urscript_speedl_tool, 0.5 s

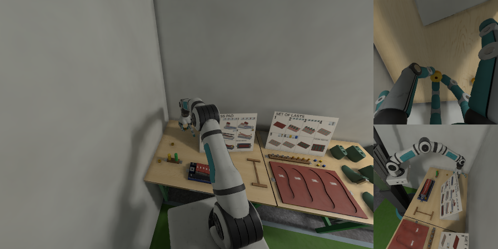R -11 758 742, 0 100 0, -94 0 -33, 19, tips 0 -16 146, 110 -35 131, 11 15 146, -10 14 146, -111 -36 130. Base. Camera 1634, 0 69 72, 100 0 0

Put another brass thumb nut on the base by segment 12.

speedl(in_tool([0.001, -0.002, -0.001, -0.01, 0.00, 0.00]), a=5)
rq_move(248)
set_thumb([0.000, 0.000, 0.000])
set_index([0.000, 0.000, 0.000])
set_middle([0.000, 0.000, 0.000])
set_ring([0.000, 0.000, 0.000])
set_little([0.000, 0.000, 0.000])
set_base([-0.069, 0.121, 0.000])
